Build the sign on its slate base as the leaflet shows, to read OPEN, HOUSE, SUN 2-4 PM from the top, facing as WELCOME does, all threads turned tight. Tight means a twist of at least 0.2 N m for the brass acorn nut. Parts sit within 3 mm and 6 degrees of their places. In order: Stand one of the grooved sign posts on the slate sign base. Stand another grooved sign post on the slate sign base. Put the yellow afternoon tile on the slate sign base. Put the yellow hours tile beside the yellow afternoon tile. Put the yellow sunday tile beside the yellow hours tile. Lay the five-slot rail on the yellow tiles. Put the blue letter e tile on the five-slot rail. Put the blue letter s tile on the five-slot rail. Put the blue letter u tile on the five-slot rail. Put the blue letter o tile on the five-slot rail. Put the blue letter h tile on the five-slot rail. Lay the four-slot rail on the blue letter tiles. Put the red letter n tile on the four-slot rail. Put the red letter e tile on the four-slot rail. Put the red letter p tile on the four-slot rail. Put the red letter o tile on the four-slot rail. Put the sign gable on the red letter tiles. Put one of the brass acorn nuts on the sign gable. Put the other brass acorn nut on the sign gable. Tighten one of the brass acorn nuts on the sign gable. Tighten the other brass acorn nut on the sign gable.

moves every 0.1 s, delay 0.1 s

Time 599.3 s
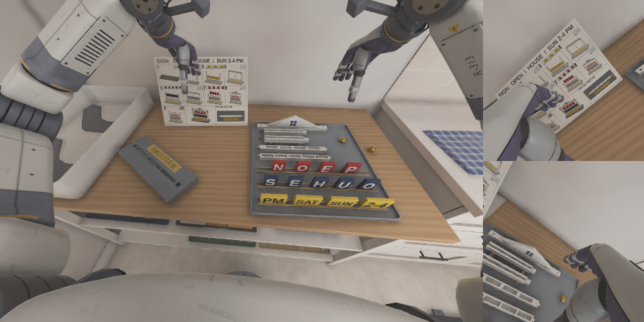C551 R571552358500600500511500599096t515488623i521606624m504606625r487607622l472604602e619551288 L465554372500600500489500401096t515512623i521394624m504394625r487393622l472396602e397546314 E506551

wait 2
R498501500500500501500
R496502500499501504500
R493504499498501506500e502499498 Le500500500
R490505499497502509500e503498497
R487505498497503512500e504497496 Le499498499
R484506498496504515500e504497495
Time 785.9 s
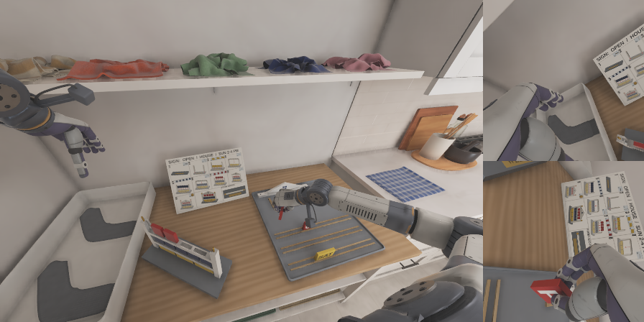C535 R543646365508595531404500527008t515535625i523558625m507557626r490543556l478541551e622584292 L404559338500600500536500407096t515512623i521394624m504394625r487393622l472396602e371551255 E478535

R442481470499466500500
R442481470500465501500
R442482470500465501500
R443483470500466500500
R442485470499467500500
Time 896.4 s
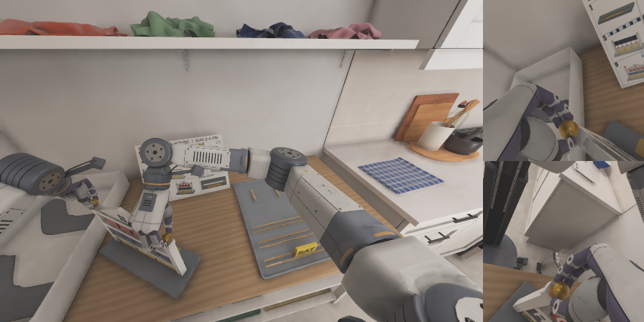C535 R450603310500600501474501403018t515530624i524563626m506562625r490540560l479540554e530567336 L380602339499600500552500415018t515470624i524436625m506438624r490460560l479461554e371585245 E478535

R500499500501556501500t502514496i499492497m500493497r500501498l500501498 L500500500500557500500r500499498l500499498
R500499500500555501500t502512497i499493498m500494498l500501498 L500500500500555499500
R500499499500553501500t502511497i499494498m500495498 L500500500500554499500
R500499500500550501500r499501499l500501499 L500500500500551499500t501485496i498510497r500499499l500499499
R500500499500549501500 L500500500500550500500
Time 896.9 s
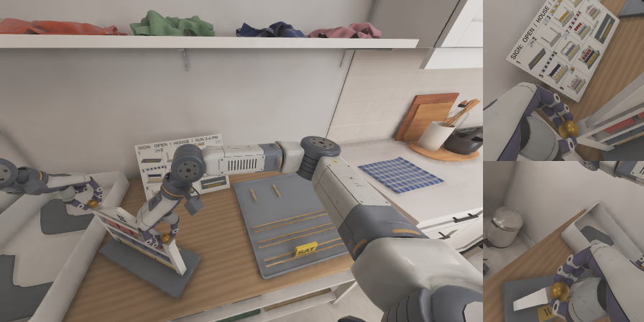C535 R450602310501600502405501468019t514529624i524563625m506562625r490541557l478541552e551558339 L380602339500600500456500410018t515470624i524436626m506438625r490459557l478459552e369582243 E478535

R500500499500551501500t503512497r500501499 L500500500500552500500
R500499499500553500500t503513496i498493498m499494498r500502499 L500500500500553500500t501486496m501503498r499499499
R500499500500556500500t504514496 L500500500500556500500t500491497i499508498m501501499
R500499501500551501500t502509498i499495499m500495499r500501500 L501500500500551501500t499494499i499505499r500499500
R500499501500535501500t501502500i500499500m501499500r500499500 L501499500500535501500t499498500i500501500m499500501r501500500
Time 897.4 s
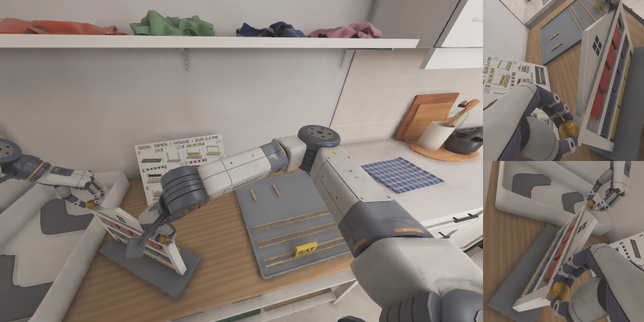C535 R450602310501600501415500552019t513529624i524563625m506563626r490543556l478542551e544553339 L380602339500600500403500477019t517471624i524436626m506437624r490458556l478459551e379574263 E478535

R500499500500517501500t501498500i500502500m501501500e484535499 L500499499500516500500t499501500i500499500m499499500e510490515
Rt502497500i500504500m500503499r500499500 L500500499500505500500t499502499i500496499m499497500r500501500
R500501499500499500500t501494499i500507499m500508499r500499501l500500501 L500500499500500500500t499505500i500493500m500493500r500501501l500500501
R500500501500492500500t501494500i500507500m499508499r500500504l501498503 L500500501500494501500t499506500i500494500m501492501r500501504l500501504
R500501500500482499500t501497500i500505500m500505500r500499504l500499503 L499500500500486500500l500501503
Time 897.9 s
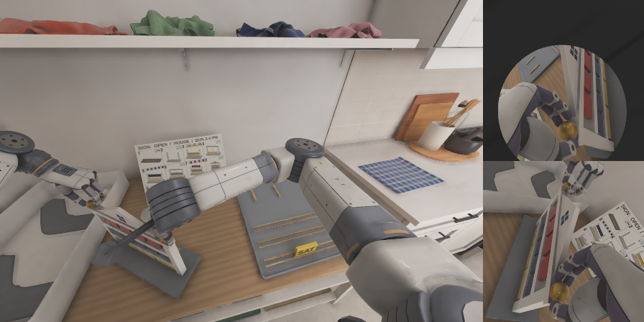C535 R450602310500600501421499561033t514523624i524570625m507570625r490541558l478541552e541562339 L380602339500600500401500489031t515476625i524429626m505431625r491459558l478459552e381572267 E478535

R500500500500465499500i500502500r500499507l500498505 L499500500500474500500t500502500m501498500r499501507l501502505
R500500500500452500500e532501502 L500500499500464500500l500500503
R501500500499448500500r500500504l500500503e528483502 L500500499500461500500r500500504l500500503
R501500500499450501500l501500502e518477501 L500500499500462500500r500500502l500500502e483513464
R500499501499453501500r500500501 L500500500501464500500
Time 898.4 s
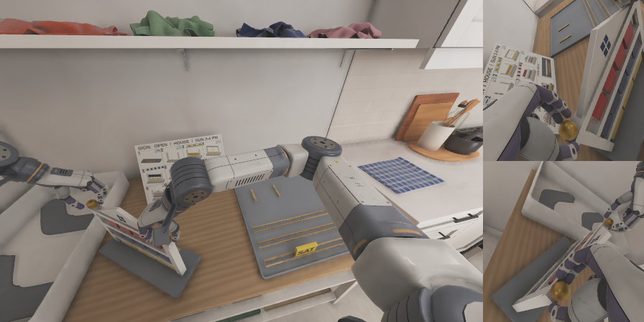C535 R450603310501600501400501502035t515522624i524572625m507572625r490540565l478540558e550560339 L380602339500600500417500444035t515478625i524428626m506429625r490460565l478460558e374579256 E478535

R499499501499453501500r500500501 L500500500501464500500r500500501
R499499501500451500500l500500501 L500501501500464499500l501500501
R499500500500447500500 L500501500500461499500
R500501500500443500500 L500500500500458499500l501501501
R500501499499440500500e452511493 L500500499500455500500
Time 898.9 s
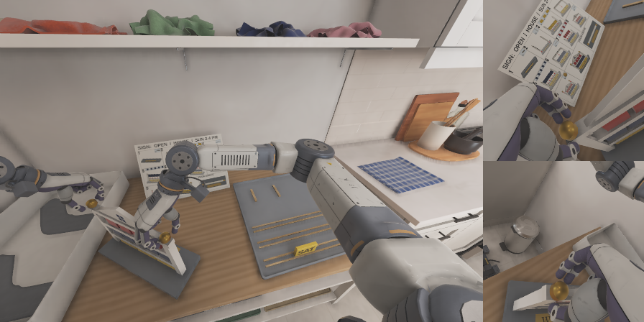C535 R450602310500600501431500428035t515522624i524572625m507572625r490540566l479539559e546562339 L380602339500600500466500406035t515478625i524428626m506429625r490460566l479460559e369582242 E478535

R499500500500439500500 L500500500500455500500
R499500500500440500500e445494487 L501500500500455500500
R500500500501443500500t500506500i499493500m500495500e450485486 L501500501501458500500t500494500i500506500m500504500
R500500500501457500500t500509500i499490500e462481488 L500499501501468500500
R500500501501473500500t500504500i500495500m500495500e477480493 L500499500500479500500t500494500i500506500m500505500
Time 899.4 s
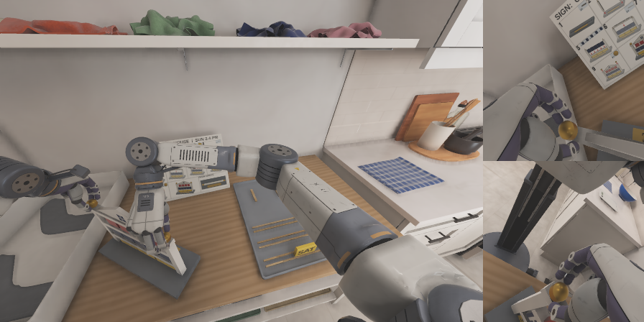C535 R450602310499600499527500404026t515526624i524566625m507568625r490540566l479539559e520562333 L380602339500600500541501409027t515474625i524433626m506432625r490460566l479461560e369583241 E478535

R500500500500487499500t500499500i500496500m500495500 Lt500495500i500505500m500505500
Rt500499500i500499500m500498500 Lt500500499
R500499501t501515496i499493498m499495498r500500499l500500499 L499499501500500500500t500492498i499505499m500502499l500500499
Rt503529490i498487495m499489495r500500497l500500497 Lt502478492i498511496m499508496r500500497l500500498
Rt504536484i497482493m499485493l501500497 Lt504468487i498515494m499512494l501500497
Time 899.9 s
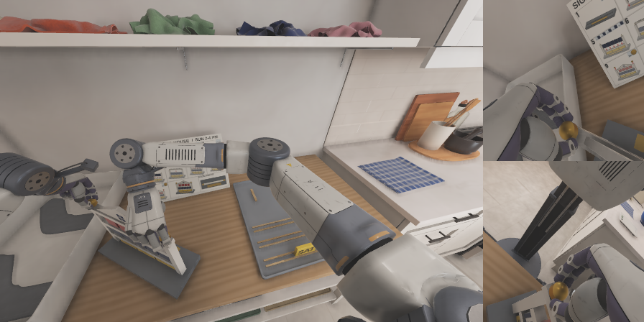C535 R450602310500600499538499407020t514529624i524563625m506563624r490540565l478539559e517558332 L380601339500600500548500412021t515472624i524437626m506436625r490460566l479461559e370583243 E478535

Rt505533485r500500497 Lt504470488m499510495r500500497
Rt505533486i497482493r500500497l501501498 Li498515495m500510496r500500497l501500497
R501500499501505500500t505530488i498482494m500488495l500500498 L500499500500505500500t503472489r500500497
R501500499501513500500t505528489i498484494m500489495r500500497l500500498 L500499500500514500500t503473490i497514495m500509497r500500497l500500498
R501500499500520500500t505525491i498487496m499491496r500500497l500500498 L500499500500521500500t503476491m500508497r500500497l500500498
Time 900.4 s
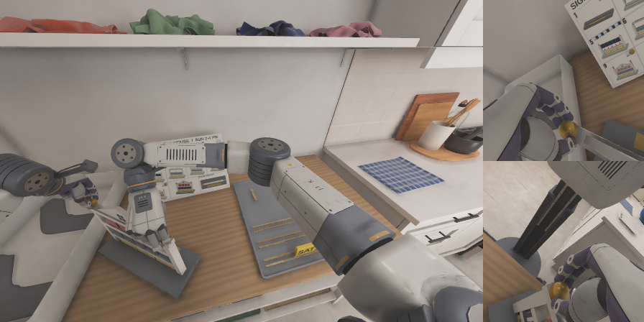C535 R450602310500600500534500406017t513530624i524562625m506562624r490540561l479540555e517558332 L380602339500600500545500411017t515469624i524436625m506438624r490460561l480461555e370583242 E478535

R501500499500522501500t505521493i498489497m499493497l500501498 L500499500500524500500t501478493i498512496m500506498l500500498
R500501500500522501500t507518495i499491498m499494498r500501498l500501498e520499508 L500499501500524500500t499481493i499511496m500504498r500499498l500499498
R500501500500522500500t508516496i499492498l500501498 L501500501500525499500t497482495i499511497e497495493
R500501500500522500500t509515496i498493497m500495498r499501498 L501500500500524499500t496484495i499510497m500503499r499499498l500499499
R500501499500522500500t509513497i498494498r499501499l500501499 L500500500500524500500i498512497r499499499l500499499
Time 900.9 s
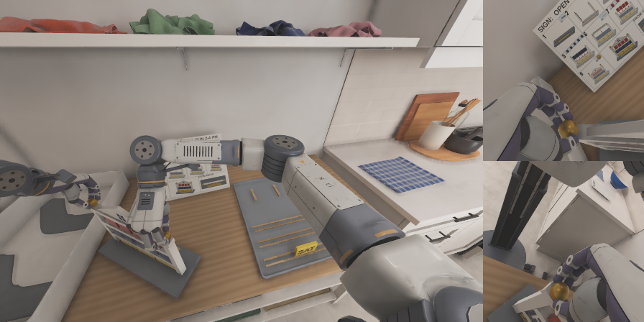C535 R450602310500600500495500400018t511529624i524562625m506563624r490541557l478541551e528558336 L380602339500600500503500400017t519469624i525436625m505438624r490459558l479460552e368582239 E478535

R500501500500523500500t509513497m500496499 L500500500500525500500
R500500500500523500500t506516495i498494498m500494498r500502499 L500500501500525500500t495485495i498510497m501504498r500499499l500499499
R499501501500522500500t505520494i498492497m500492497 L500500501500525500500t494486495r500499499l500499499
R499501500500522500500t505519494 L500500500500525500500
R499501500500522500500 L500500500500525500500
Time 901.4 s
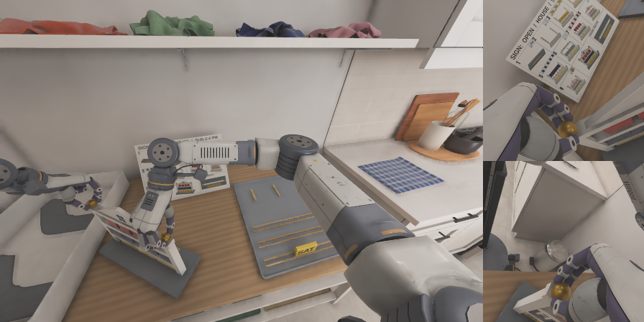C535 R450602310501600500463500407018t514530624i524561625m506564625r490543556l478542551e535559338 L380602339500600500467500406017t518469624i524438625m506436624r490458556l478459551e368581240 E478535

R499501501500523501500t507520494m500491497e521493503 L498500500500525500500t494482494m500507498r500499500
R498501501500522500500m500490496 L498500501500524500500t494481493i498509497m500508497
R498501501500522500500 L497501501500524500500t496481493
R498501500500515500500t504509498i499497499m499495498 L497501501500516500500t496492497i499504499m500504498
R498501501501504500500t501500500i500501500m499500500 L497500501500504500500t498502500i501499500m501500500r500501500
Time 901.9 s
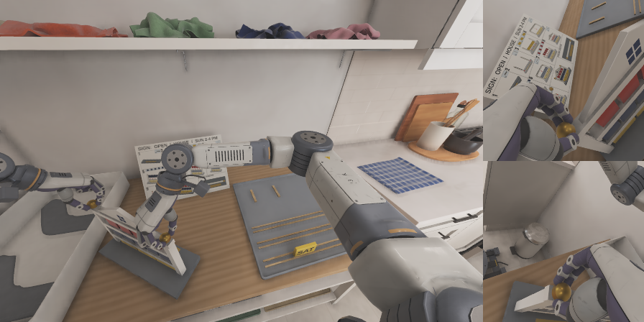C535 R450603310501600500432500426017t511530624i524560624m507564625r490543556l478542551e543557339 L380603339500600500433501426015t521468624i523439625m505436625r490457556l478458551e370581247 E478535

R498501501501497500500t502498500i500503500m500502500 L497500501500497500500t497504500i501497500m501498500
Rt502497500i500504500m500504500 Lt497504500i500496500m500497500
L498501500
Rm500501500 Lt499501500
Ri500502500r500500501l500500501 Lm500501500
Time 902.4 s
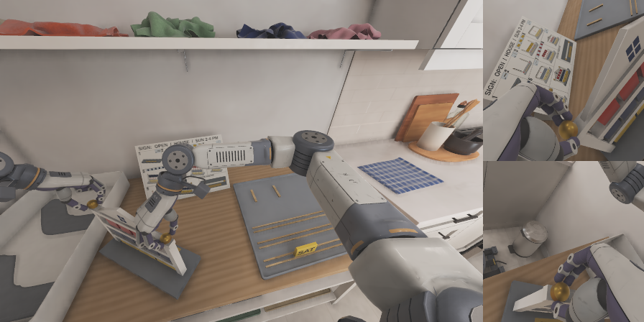C535 R450603310500600501433501426025t512526624i524564624m506568625r490543556l478542551e545556339 L380603339501600501433501426024t519473624i524434625m505433625r490458556l478458551e371581247 E478535

Rt502499500i500503500m500500501r500497503l500498504 Lt500501500i500499500m500499500
R500500500500496500500t503496501i500506501m500503501r500498506l500499503 L499500500499496500500t498504500i500495500m501497500r500500503l500501503
R500499500500491500500r500499504l501498505 L499500500499491500500m501496500r500501504
R500499500500479500500r500500503l500500503 L499500500500479500500t497503500r500501507l501502506
R499500500500465500500t501499500m500501500r500500502l500500503e472507497 L500500499500465500500m500498501l501501503
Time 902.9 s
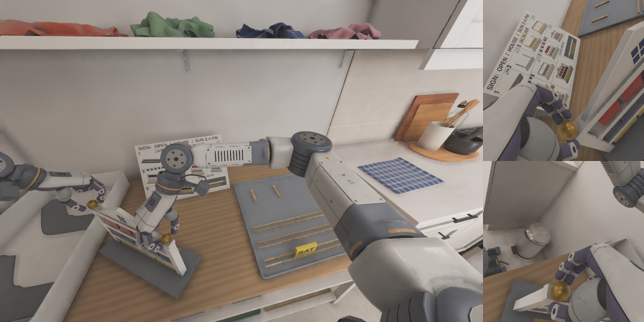C535 R450603310500600501439501421032t514523625i524570625m506570626r490541561l478540556e543557339 L380603339500600500439500421031t517476624i524430625m506430625r490459559l478460553e370581247 E478535

R499500500500455500500i499501500r500500502l500500502 L500499499500455500500r500501504l500500502
R499499499500451500500t500503500i499499500m500498500r500499504l501499503 L500500499500451500500m500500501r500500503l500500504
R499499499500458500500t500507500i500495500m500494500e462499491 L500499500501459500500t499491501i500509501m500505500
R500500500500471500500r500500502 L501500501501471500500m500506500
R501500501500485499500t500506500i500495500m500494500 L501500501500484500500t500496500i500505500m500506499
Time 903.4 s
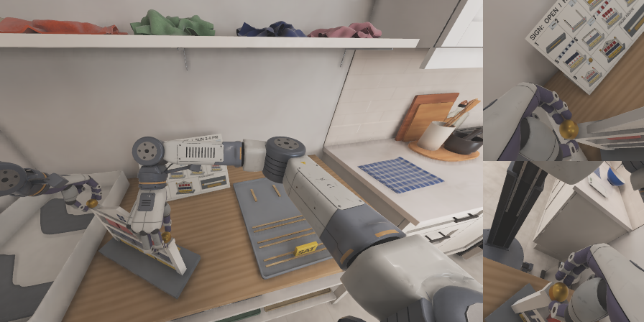C535 R450602310499600500504500400026t515526625i524568625m506567626r490540566l479539560e527559336 L380602339500600500504500400026t515473625i524433626m506431626r490460566l478461560e368581239 E478535

Rt500500499i500495500m500495500 Lt500501499i500502499m500506499
Rt501506499i500498500m500498499 Lt502490497i499507498m500503498l500500499
R500500500501500500500t502517495i499494498m500494497r500500498l500500498 Lt503476493i498513497m500508497r500500498l500500497
Rt503526491i498490496m500490495r500500497l501500497 Lt504465486i497519494m499513494r500500497l501500497
Lt505462483i497521492m499515493
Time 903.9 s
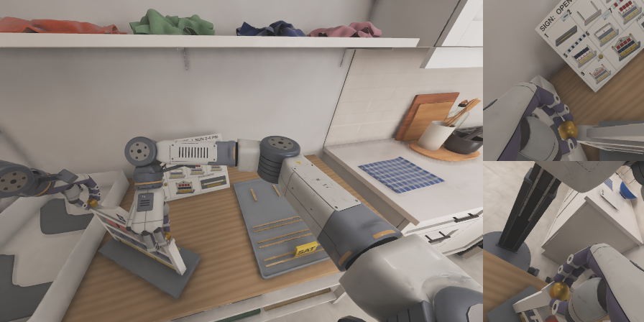C535 R450602310500600501512501401019t515529624i524564625m506563625r490540565l479539559e523558335 L380602339500600500513500401018t515470624i524437626m506438624r490459565l478461558e368582239 E478535

Rt503524491i498490496m499490495r500500497l501501497 Lt505465485m499513494r500500497l501499498
Rt503527490i498488496m499488495r500500497 Lt504469487i497519493m500511495r500500497l501500498
Rt503530488i498486495m499487494l500500498 Lt503473489i496516494m500508496l500500498
Rt504531487r500500497l500500498 Lt503478493i496513496m500506498r500500497l500500498
R500500499499502500500t504530487l500500498 L501500500500502500500t502483495i497511497m500503499l500500498
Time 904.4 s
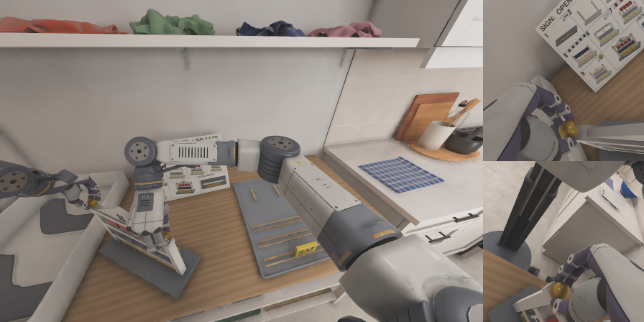C535 R450602310500600501512501401018t514531624i523563625m506563625r490540560l479540555e523558335 L380602339500600500513500401017t515470624i524437626m506439624r490460560l479460555e368582239 E478535

R500500499499507500500t504529488r500501497l500501498 L501500500500508500500t502485496i498510497r500499497l500499498
R500500499499512500500t504528489i498487496l500501498 L501501499500513500500t502486496m500502499l500499498
R500501499499516500500 L501501499500517500500t501487496i498509497m500501499l500499498
R500501499500517500500t505526490i498488496m500488495r499501499l500501498 L502501500500517500500r499499498
R500501500500518500500t506525490i498489496m500488495 L501501500500517500500t500485496i498510497m500503499l500499499
